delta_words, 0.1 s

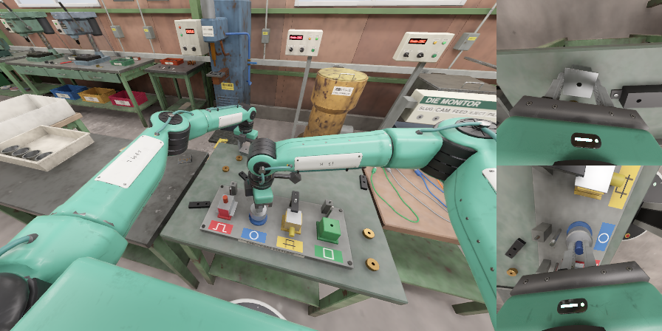R 34 465 301, 0 100 0, 13 0 -99, 15. L -12 542 692, 0 100 0, 89 0 -45, 56. Base. Camera 559, 0 69 73, 100 0 0

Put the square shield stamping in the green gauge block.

R down 9 tipaway 0 close 15 L left 1 away 1 tipaway 0 close 10 B500500500
